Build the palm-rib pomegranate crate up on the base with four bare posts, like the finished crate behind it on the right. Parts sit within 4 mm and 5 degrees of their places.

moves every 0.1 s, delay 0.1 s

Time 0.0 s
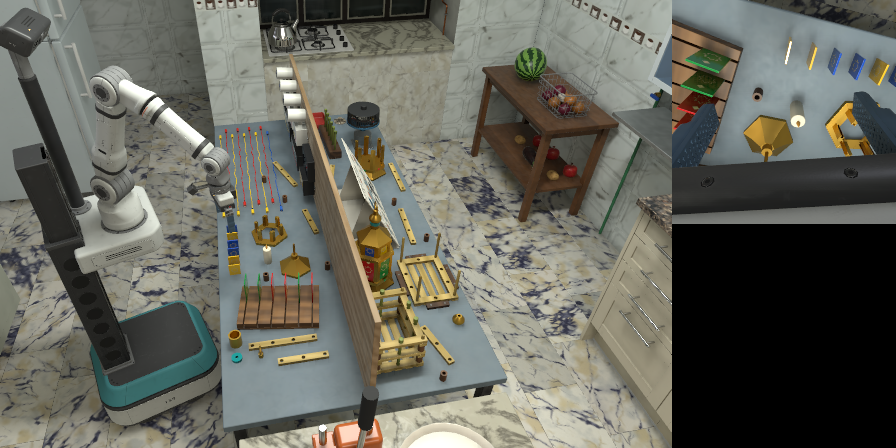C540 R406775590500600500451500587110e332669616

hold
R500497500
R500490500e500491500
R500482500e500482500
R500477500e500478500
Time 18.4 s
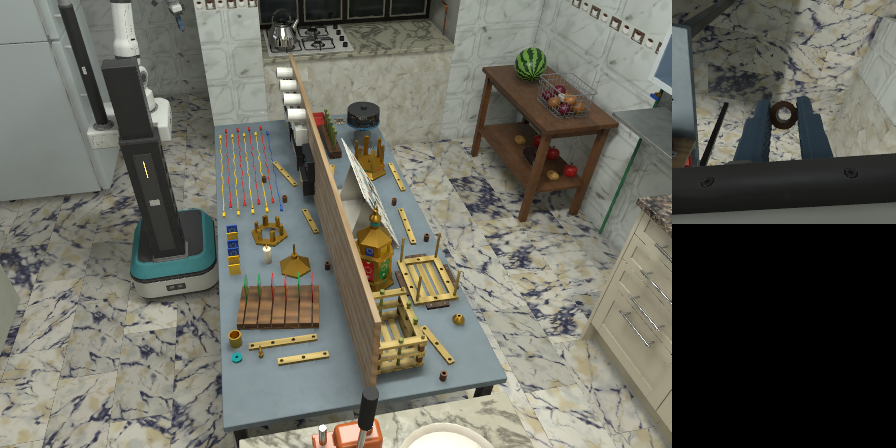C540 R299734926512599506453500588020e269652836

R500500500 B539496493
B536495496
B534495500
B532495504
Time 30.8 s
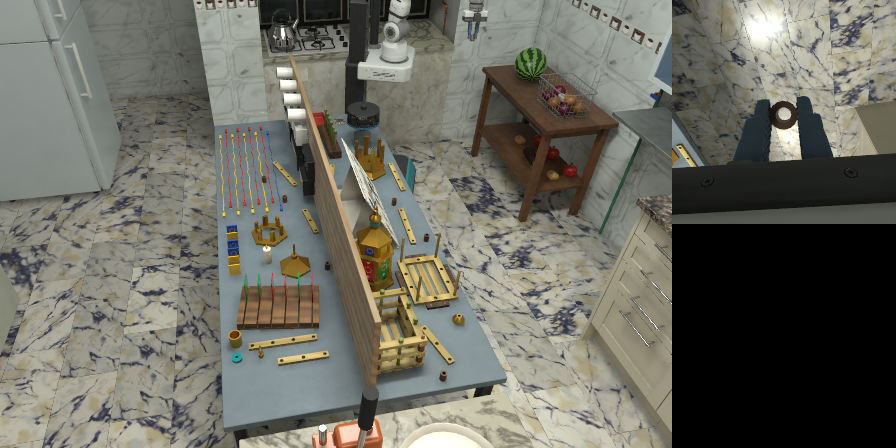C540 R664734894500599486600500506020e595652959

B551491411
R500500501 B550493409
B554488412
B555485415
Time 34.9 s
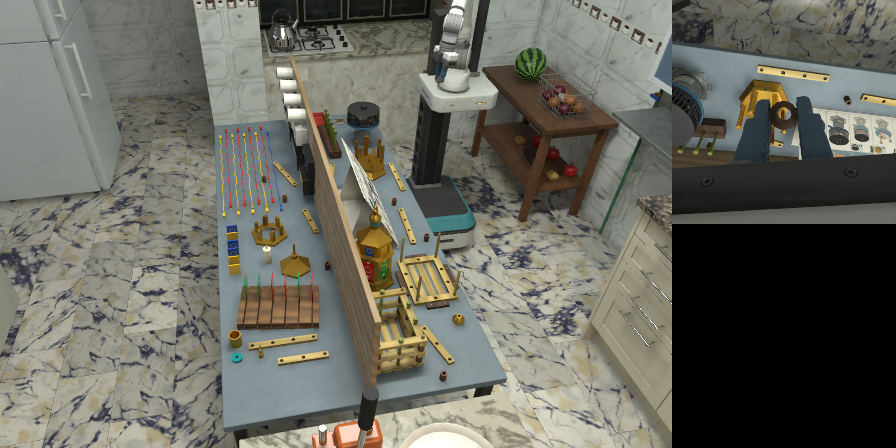C540 R606734772487599494542500409020e641652860

B535501511
B539501513
B542502516
B544502518
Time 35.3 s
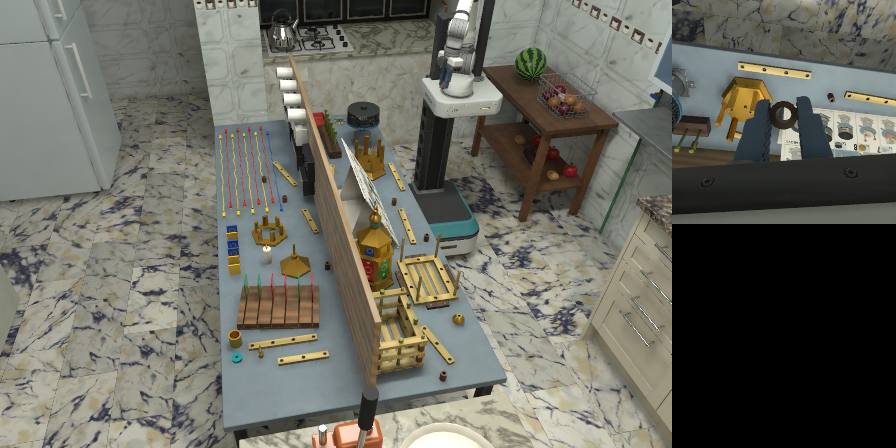C540 R609734757487599494542500409020e644652845

B547503518
B549503517
B551503515
B552504514
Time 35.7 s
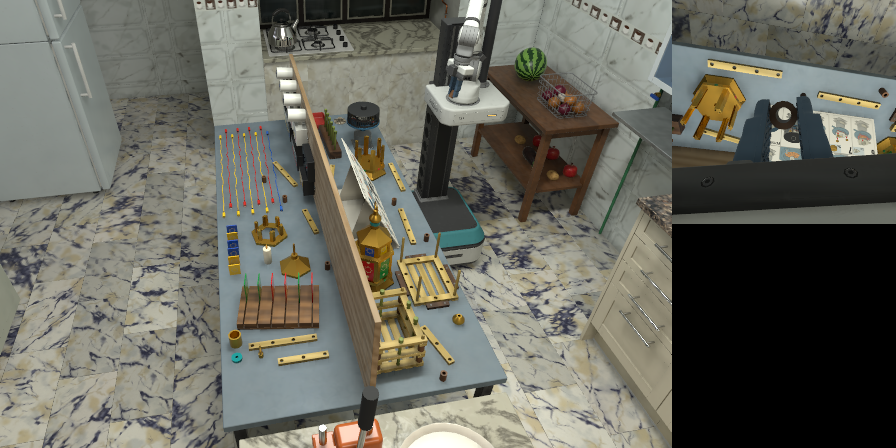C540 R616734736488599494544500410020e648652825

B554504513
B554504510
B554504508
B554504506
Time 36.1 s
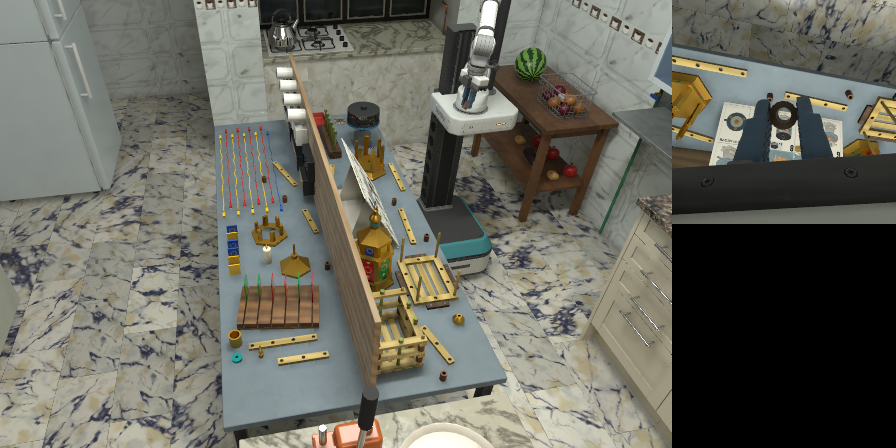C540 R625734713488599494547500412020e654652803

B553504503
B551503501
B549503499
B548503499
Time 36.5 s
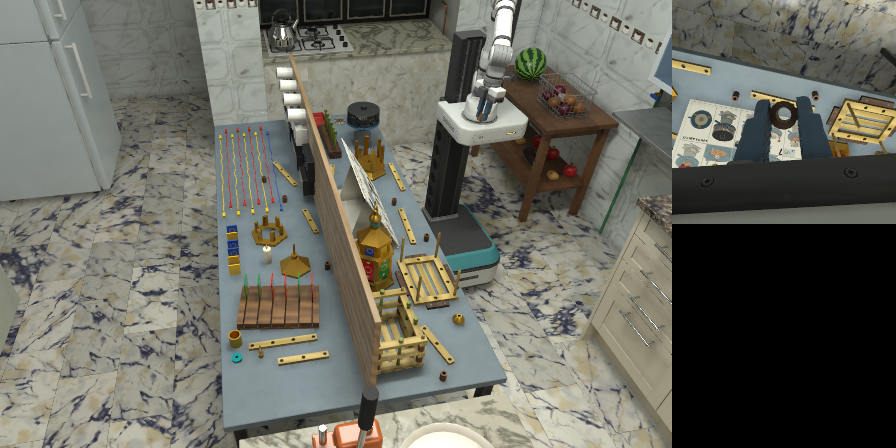C540 R634734689488599493550500413020e660652780

B546503498
B543503498
B540503498
B537503497
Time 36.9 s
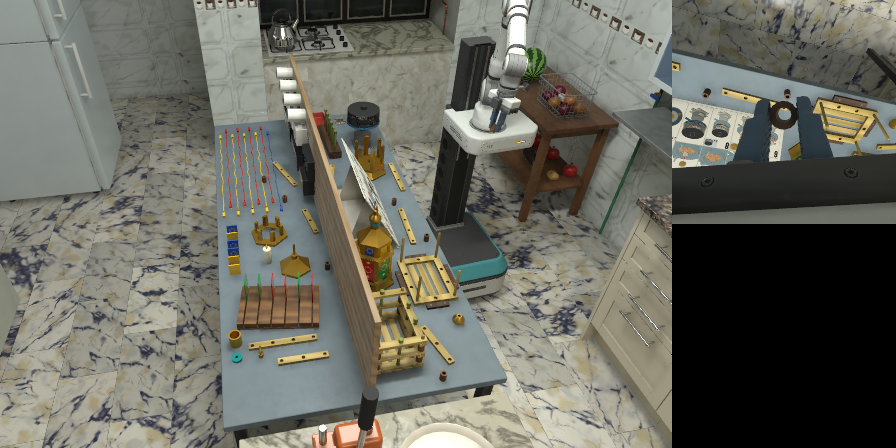C540 R642734669488599493552500414020e666652761

B533503496
B529503495
B526503495
B522504494
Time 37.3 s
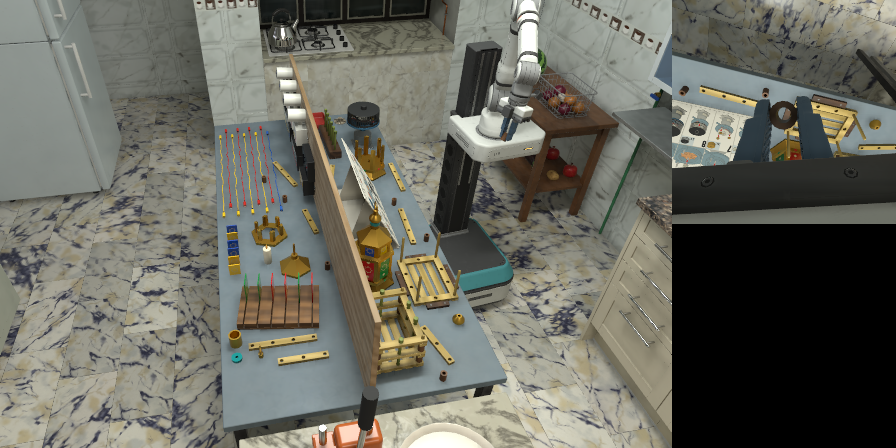C540 R648734655488599493553500415020e670652747

B517504494
B512504494
B508504494
hold
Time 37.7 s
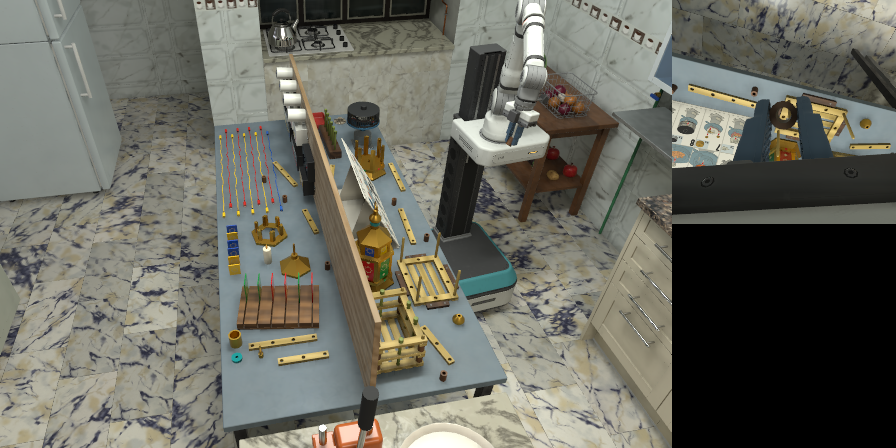C540 R650734648488599493553500415020e673652739

B504504489
B509503481
B515503467
R500501497 B520502452
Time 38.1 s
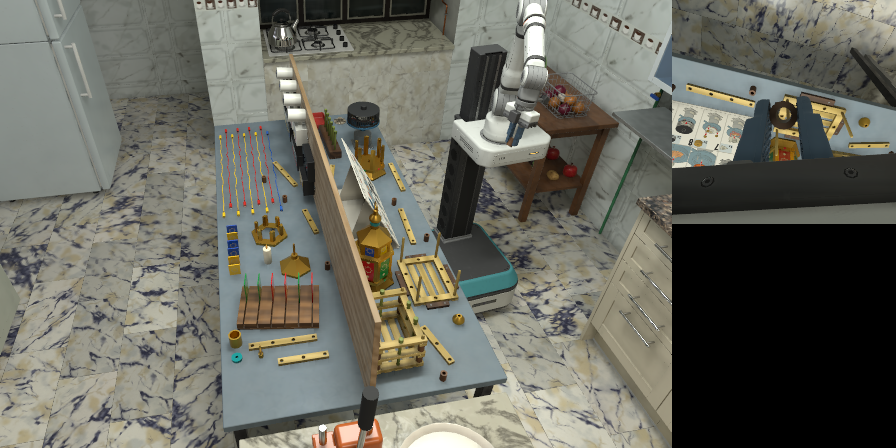C540 R650734647488599492553500415020e673652738

R499501499 B526502436
B532500420
R499500499 B537498405
R498501498 B540498394
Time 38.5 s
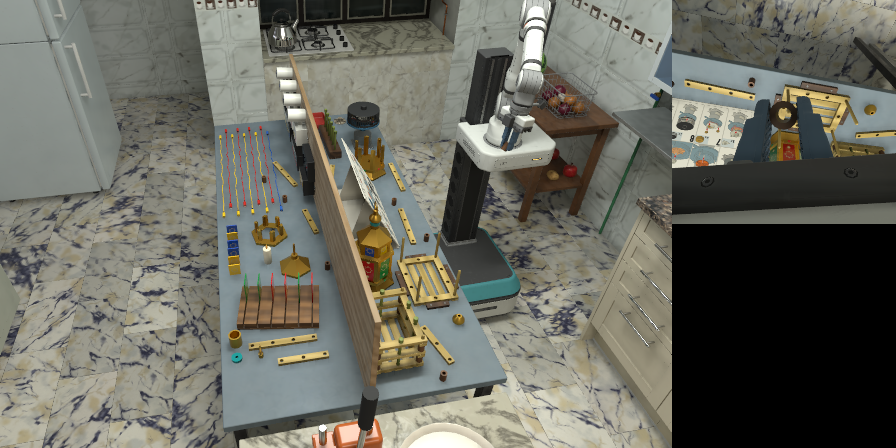C540 R642734639488599494545500411020e673652727

R499500501 B543496386
R500499502 B547493380
R498501499500501500500 B549491377
R497502498 B547493380
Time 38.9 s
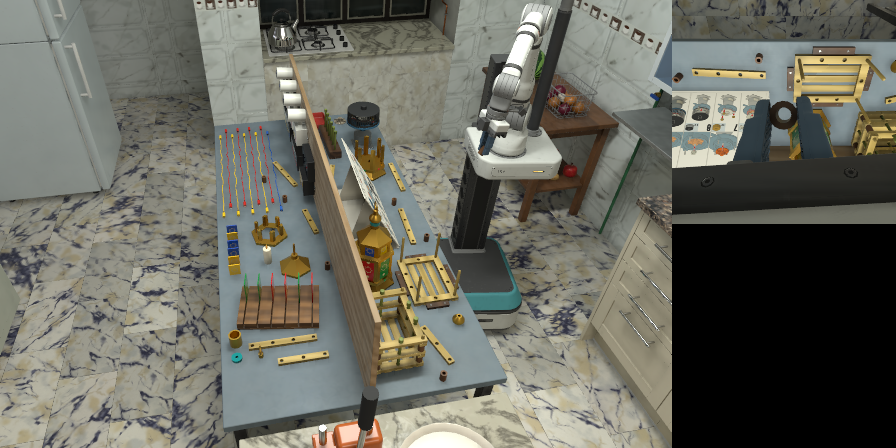C540 R618733631486599496525500403020e667652711

B548490381
B551484398
R491505495 B546486413
B539491425
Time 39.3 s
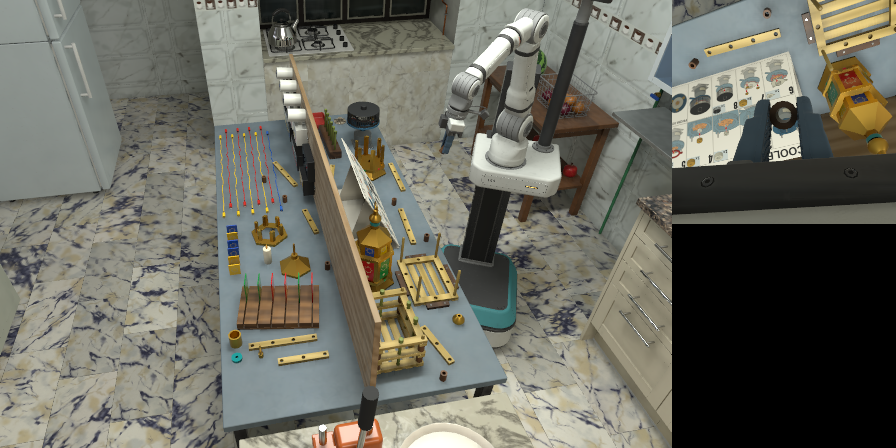C540 R584733632486599500495499400020e656651694

R511493504 B538486442
R498500499500499500500 B534482458
R493504498 B527483457
B523482463
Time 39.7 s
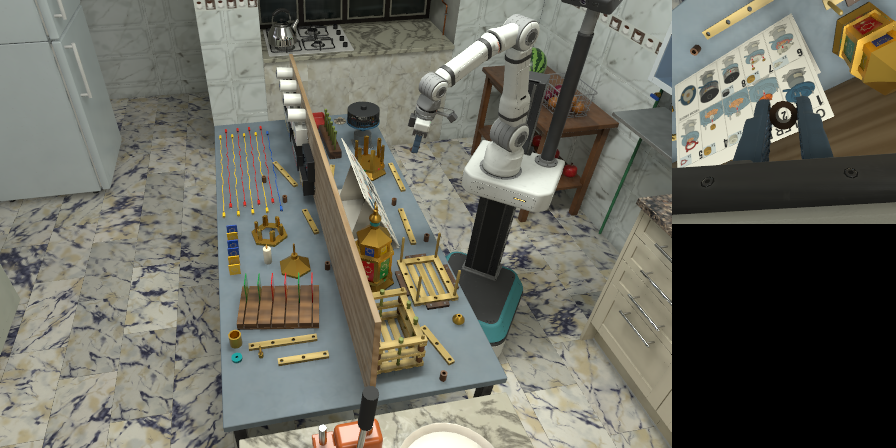C540 R562734635487599504474500403020e646652682

B519479480
B513479489
B506479498
R505497501
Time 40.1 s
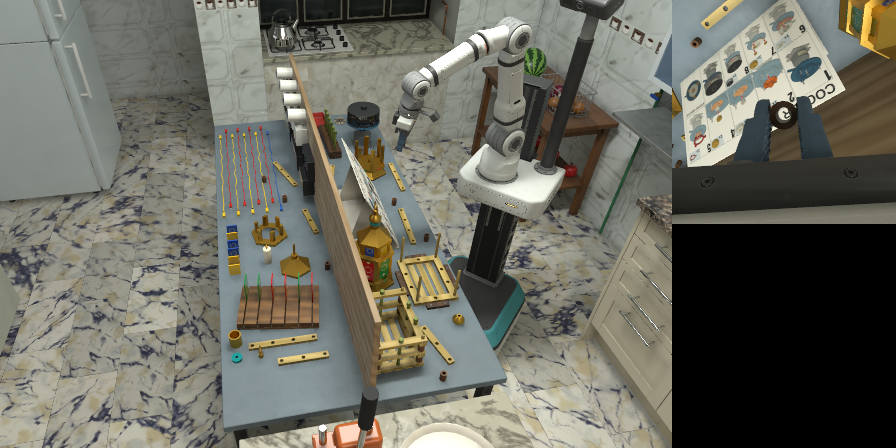C540 R552734638488599505465500406020e640652676

hold
hold
hold
hold
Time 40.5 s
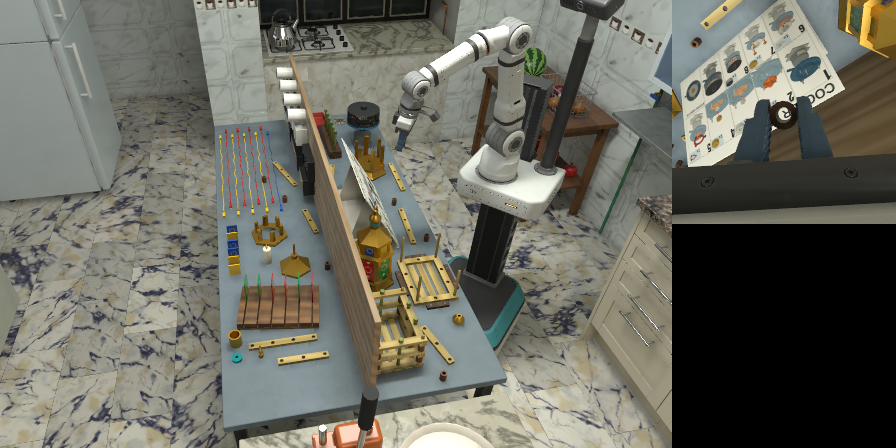C540 R553734638487599505465500406020e640652676

hold
hold
hold
R500500500
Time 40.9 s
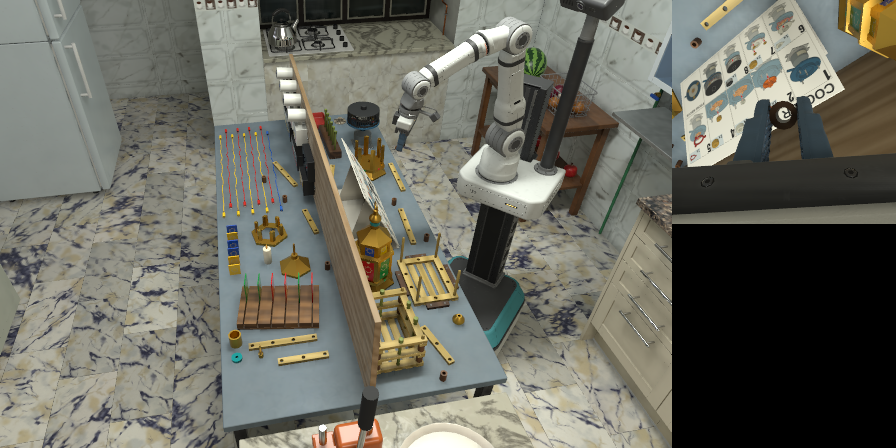C540 R553734638487599505465500406020e640652676

R501500500 B500500500
R504505493500499500500
R510511484500498499500
R518520472499494497500
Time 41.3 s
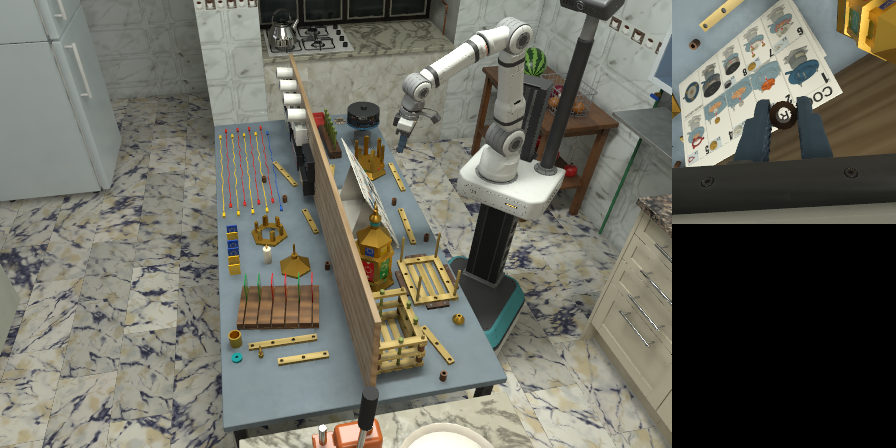C540 R554735636487599505466500406020e640652676

R525528462498490494500
R529533455497485491500
R531534453497482490500
R531534453498480489500
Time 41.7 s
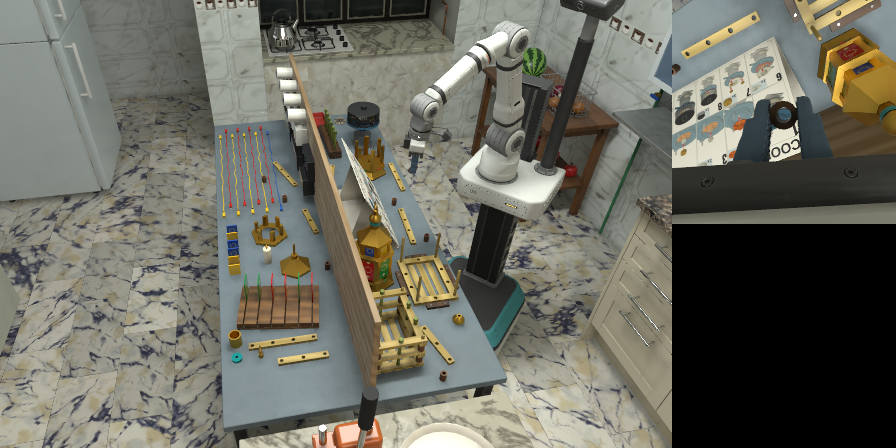C540 R565747620497600501483501401020e637653671

R532534453499479488500
R532535453500479487500
R532535454500479487500
R532534455501478487500
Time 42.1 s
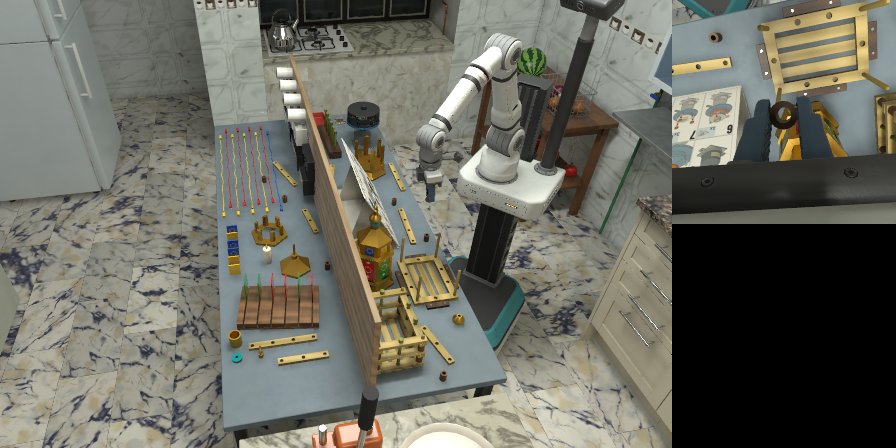C540 R579762600514599503514501401020e629658657

R531534455502478488500
R530535456504479488500
R530536457505479489500
R528538461505480490500
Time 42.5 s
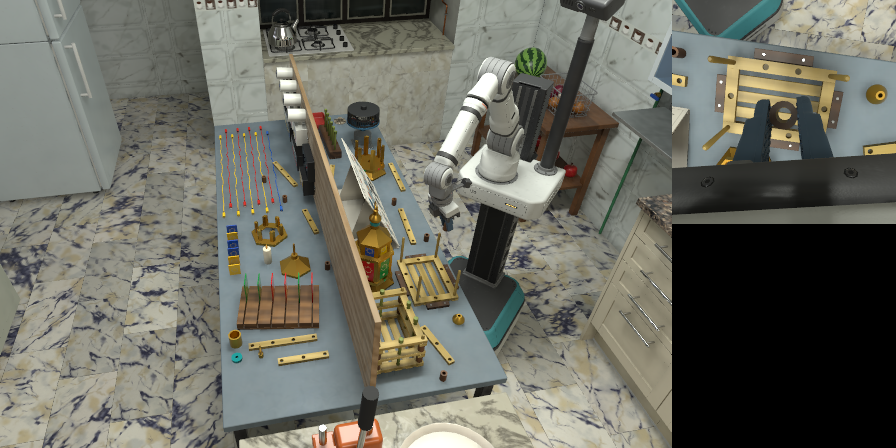C540 R592777581528595515544501410020e621669638

R525540465504483491500
R518538474503487493500
R512535484502491496500
R506527492501496498500
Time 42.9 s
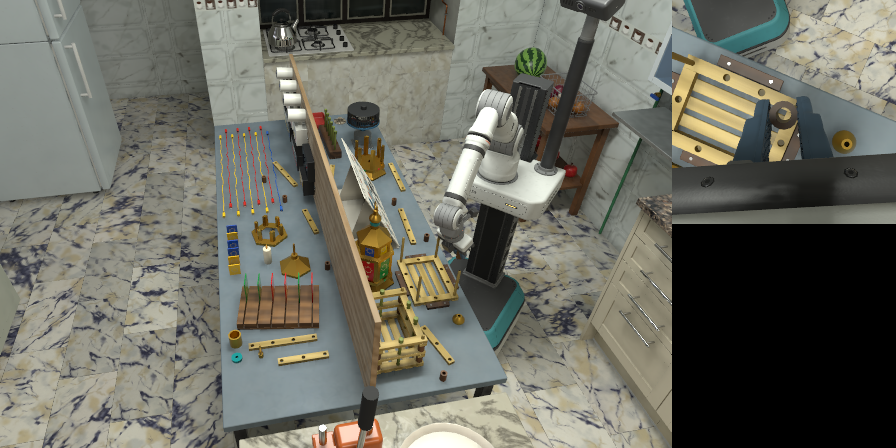C540 R602794567534590528564500423020e618686618

R502519497
R500510500500500500500
hold
hold
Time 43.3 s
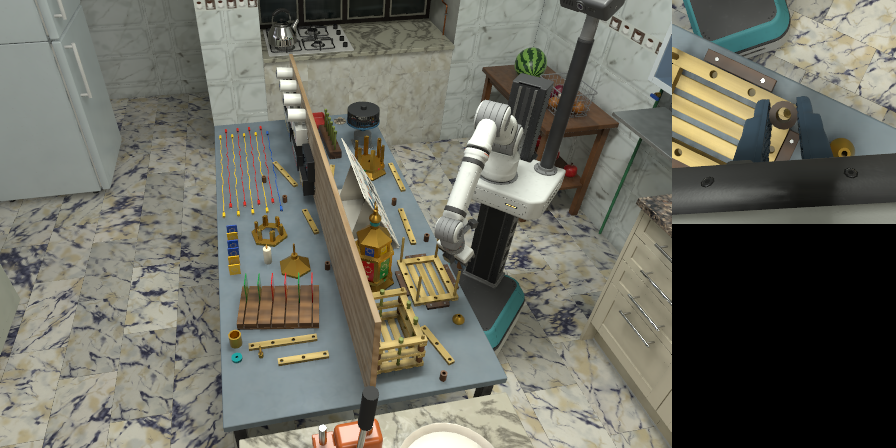C540 R603801566534589530566500425020e617692613

hold
hold
R500502500
R500504499
R500505498
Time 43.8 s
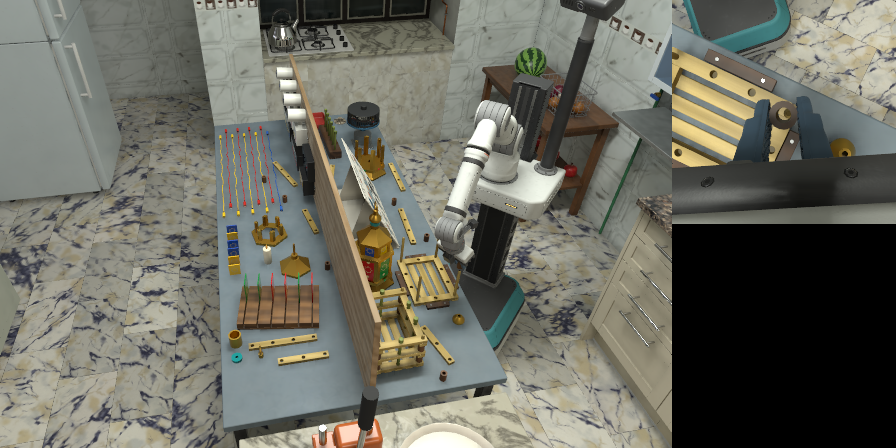C540 R603801566534589530566500425020e617692613

R500505498
R500505499
R500505499
R500505500
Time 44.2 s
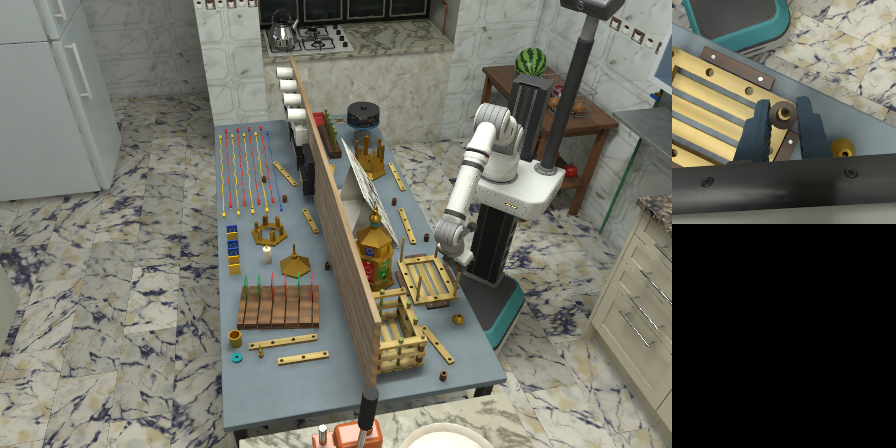C540 R603804565534589530566500425020e617694612

R500505500
R500505500
R500505500
R500503500500500501500
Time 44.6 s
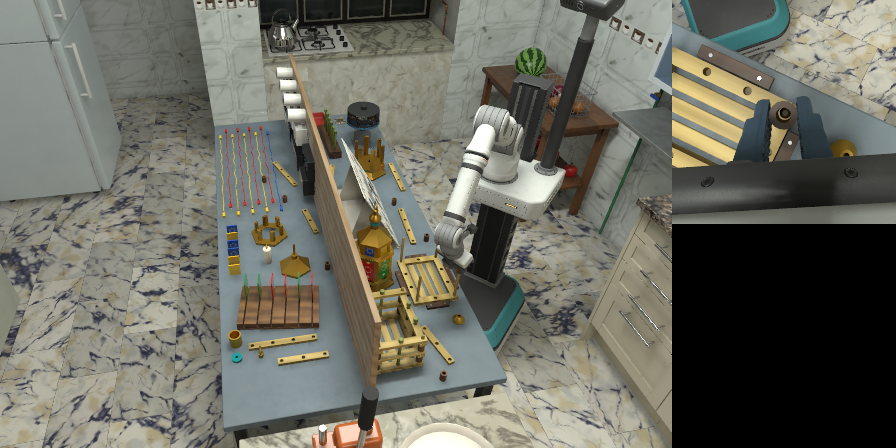C540 R603806565534589530566500425020e616695611

hold
hold
hold
R500510500
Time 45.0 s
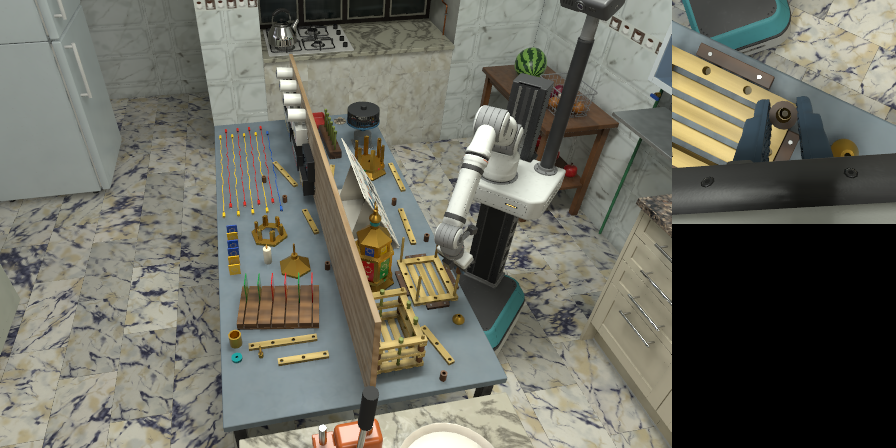C540 R603806565534589530566500425020e616695611

R500521501
R500528501
R500529500
R500529500
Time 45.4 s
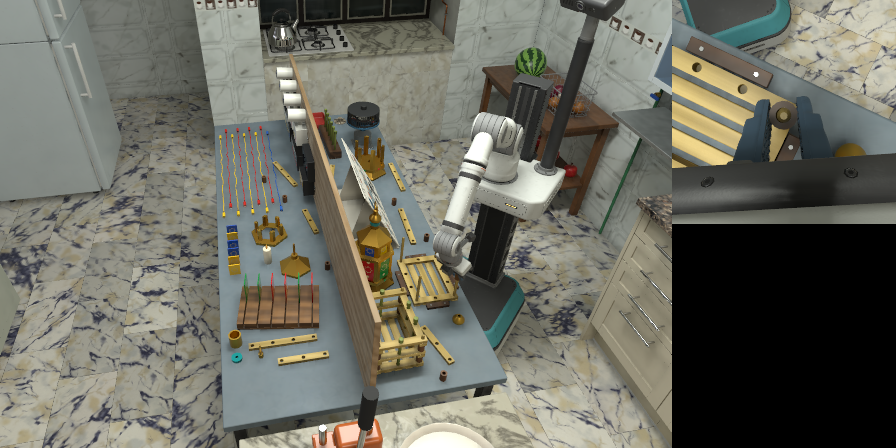C540 R603817565534589530566500425020e615702607

R500530500
R501530501
R501529501
R500523500
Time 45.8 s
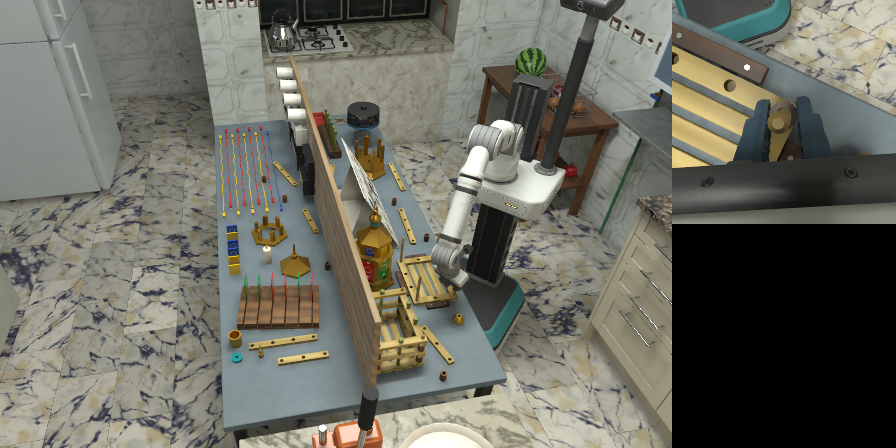C540 R603828565534589530566500425020e613708604

R500516500
R500508500
hold
hold
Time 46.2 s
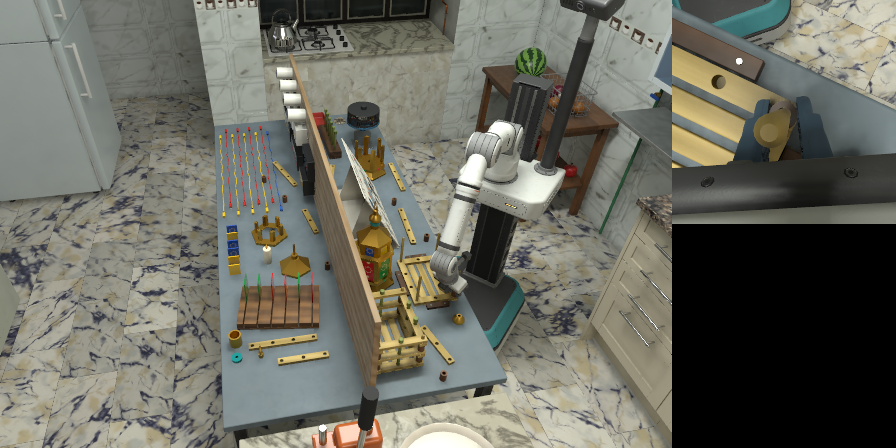C540 R603834565534589530566500425020e612714602

hold
R500500501500500500515
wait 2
R500499500
hold
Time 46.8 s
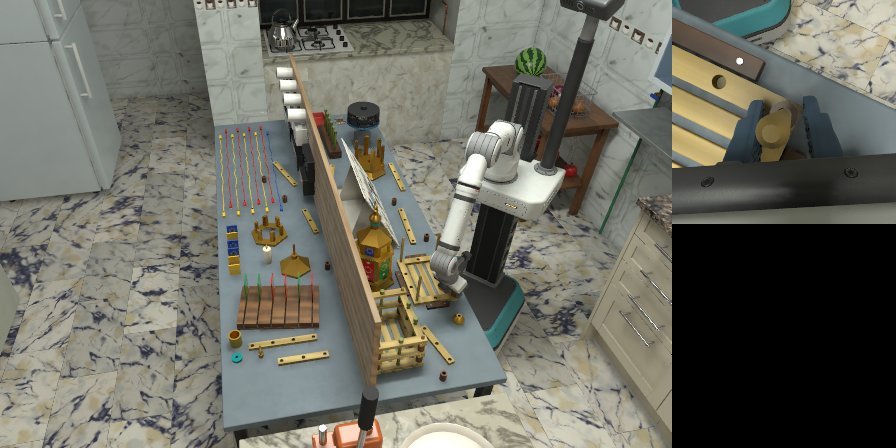C540 R603834565534589530566500425035e612714602

hold
R498494498
R494485495
R490475491500499500507
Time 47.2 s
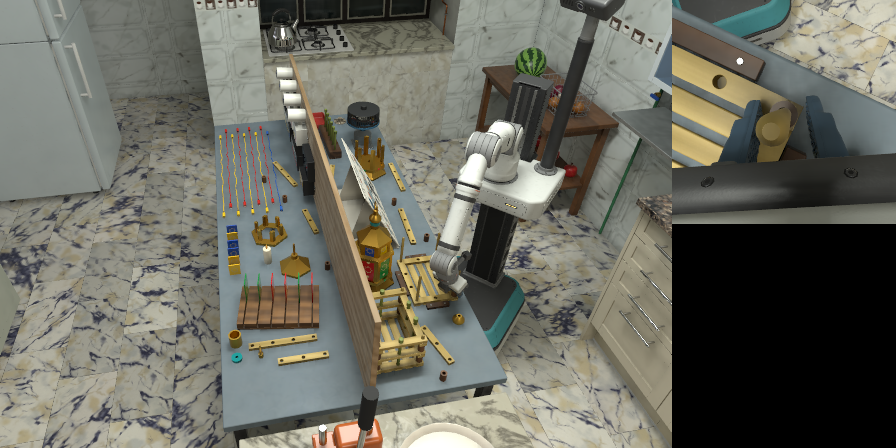C540 R603834565534589530566500425035e612713603

R487467488500497500500
R487468485500491499500
R488475481500482499500
R490483479501473499500
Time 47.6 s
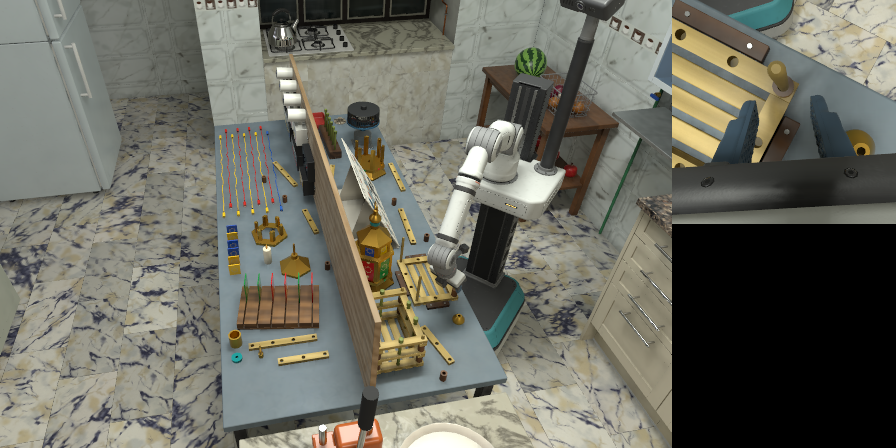C540 R598821560532589532570500429042e612710604

R491489477501466499500
R491493477502463500500
R491496476502461500500
R491497474501460500500
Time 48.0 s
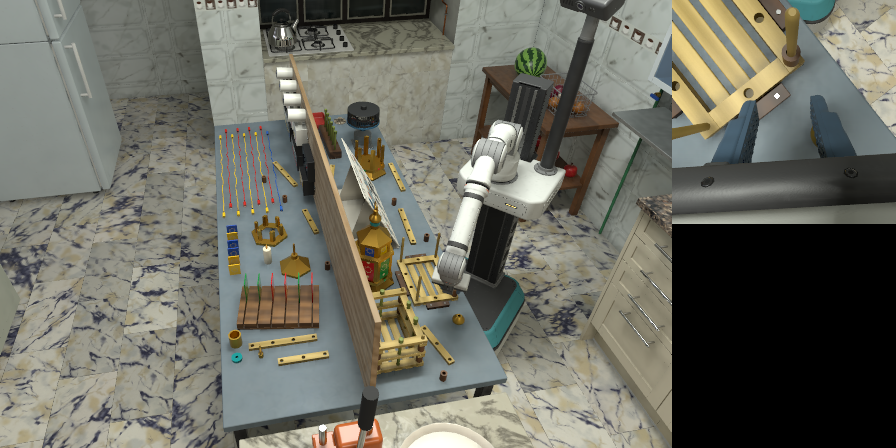C540 R593815550515588545595500468042e617718598

R491498474501460500500
R491498474502461500500
R492499473502461501500
R492500471501460501500
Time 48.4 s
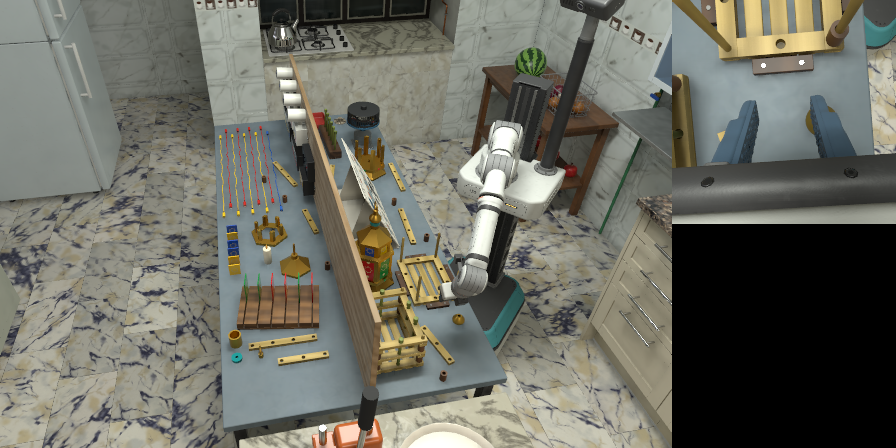C540 R589814539487587548596500527042e624728592

R491499470501460501500
R491500469501460502500
R492501467501460502500
R493500466501461502500
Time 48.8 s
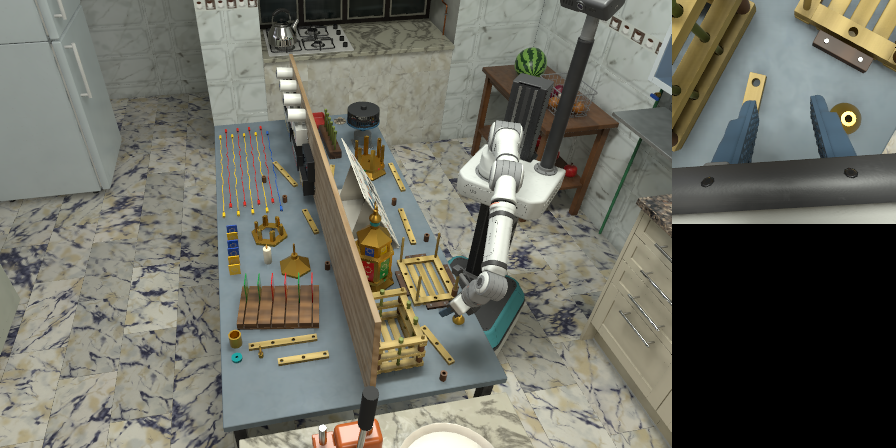C540 R586814526460585534565500576042e631730590

R493501466501461502500
R493501465500460503500
R495501464499460503500
R495501464499460502500
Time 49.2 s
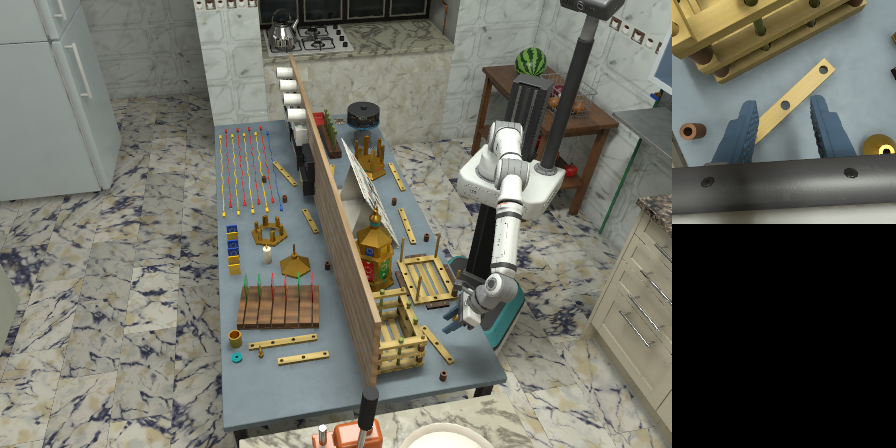C540 R583815511445583507512499599042e634728589

R495503464499460502500
R495505464498461502500
R496506466497463502500
R496507471497467501500
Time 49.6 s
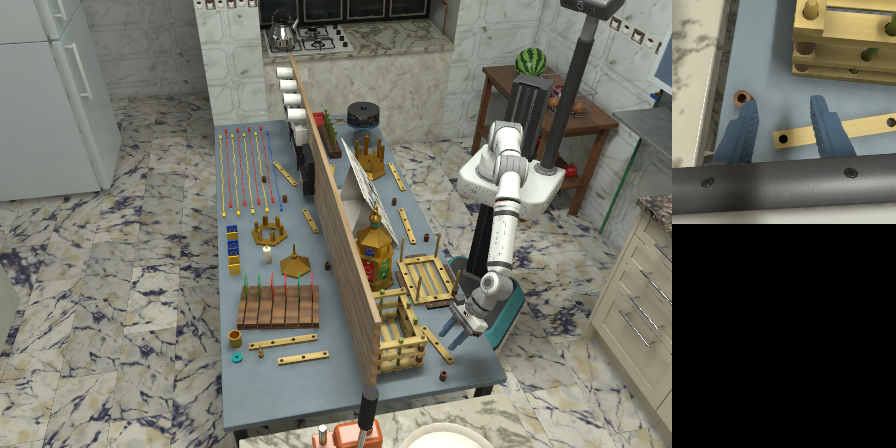C540 R581816495447581474454499589042e632726590

R496509478498474500500
R496512483498480500500
R496515487498485501500
R498516492499490500500
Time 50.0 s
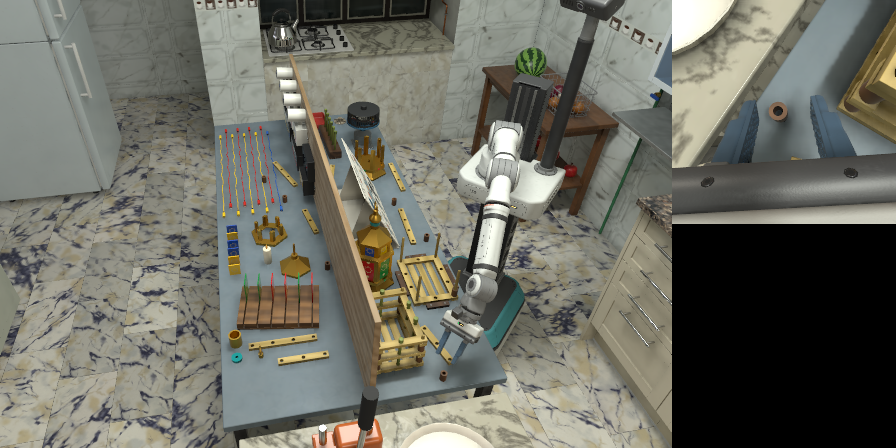C540 R580820485461579453423500564042e627730591

R499516496499495500500
R499512499499498500500
hold
hold
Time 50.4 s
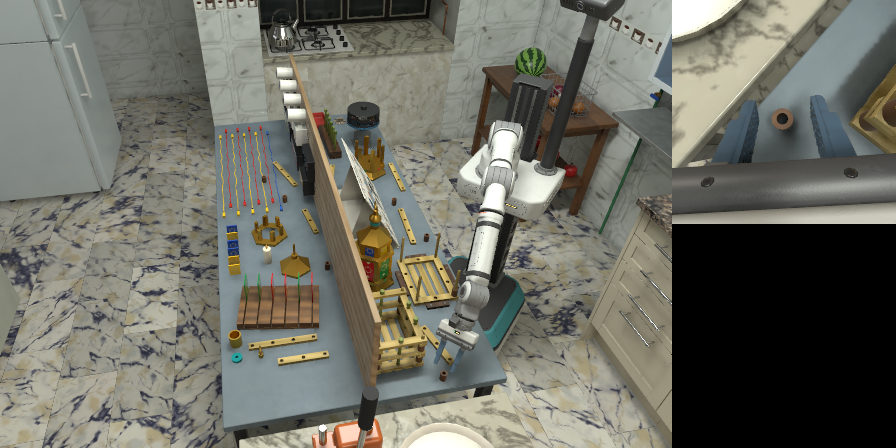C540 R579826482466579449417500556042e625737590

hold
hold
R501508499
R502516498
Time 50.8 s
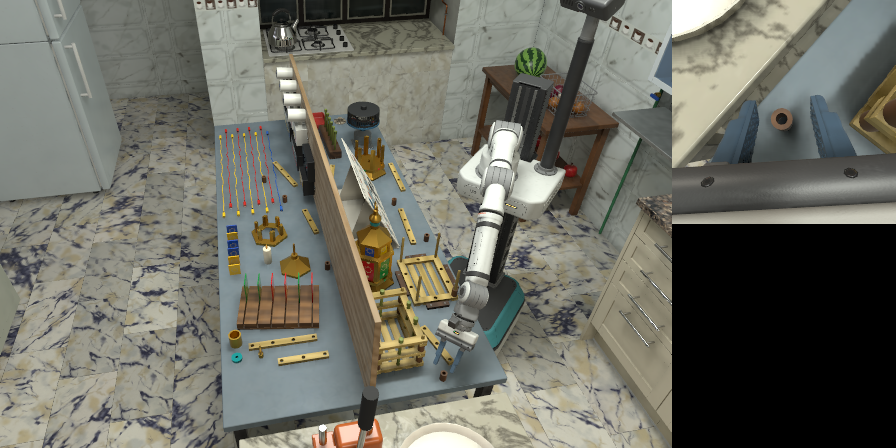C540 R579827482466578448417500556042e625737590

R502522498
R501523499
R501519500
R501512500500499500500
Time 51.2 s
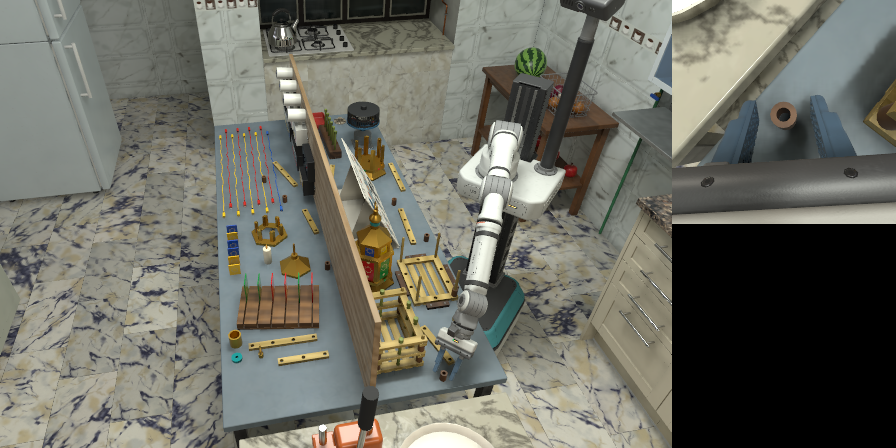C540 R580836482466579449417500556042e625745589

R500505500
R499501500500500500500
hold
R501500500500500500470
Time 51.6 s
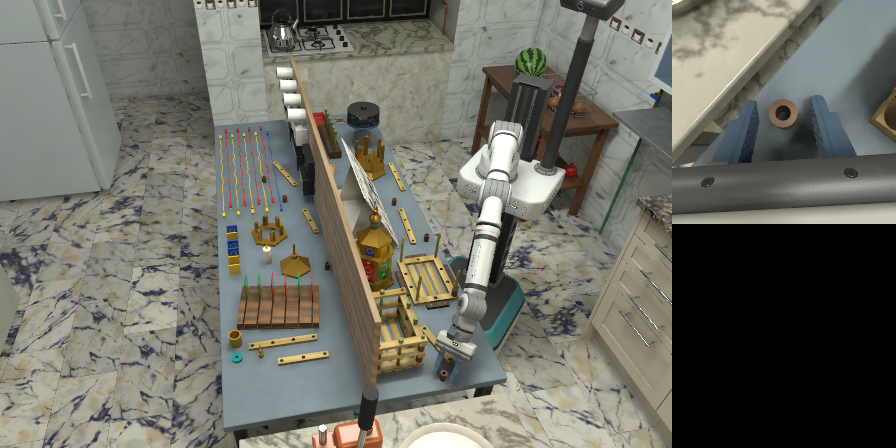C540 R580838481466579448417500555042e625748589

hold
hold
hold
hold
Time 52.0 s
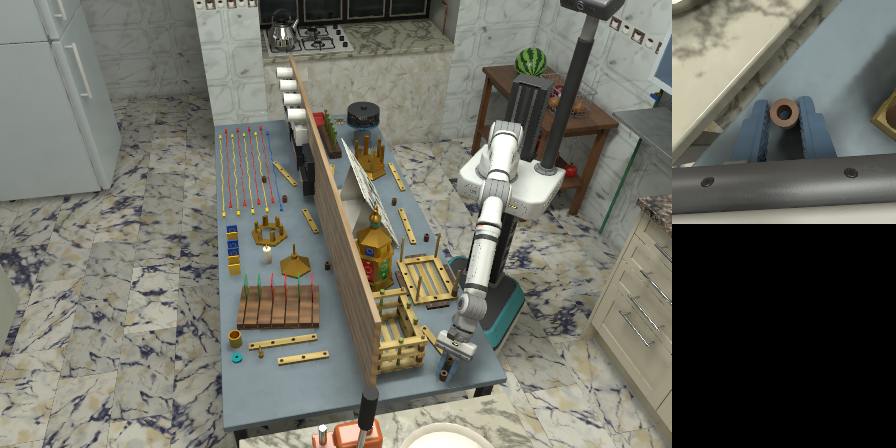C540 R580838481466579448417500555020e625748589

hold
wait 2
R500489501500500500490
R499477502500501500500
R499467507500504500500
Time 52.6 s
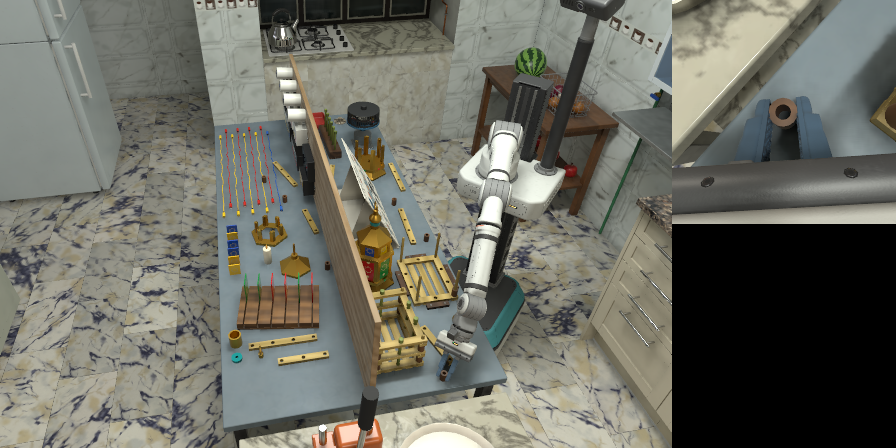C540 R580837482466579448417500555019e625746589

R500466514501508500500
R499467523501514500500
R497470533501520500500
R495471545500526500500
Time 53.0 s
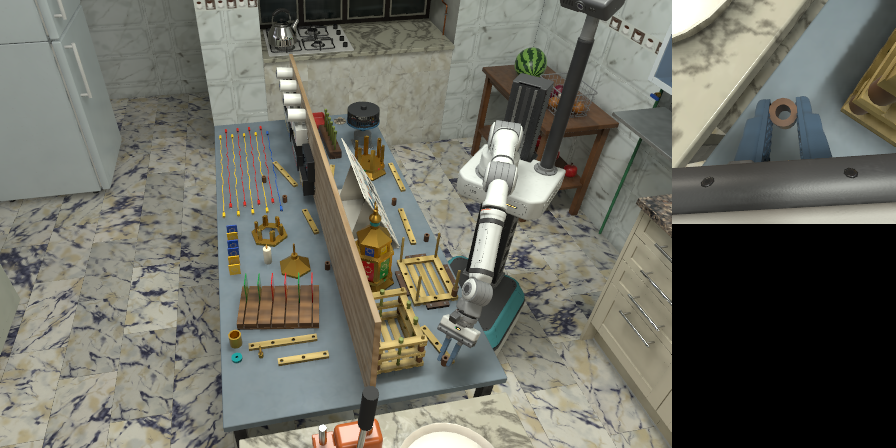C540 R579823487460579453424500565019e626730591

R493470553500531500500
R491470558501534500500
R489472560502536500500
R488473562501537500500
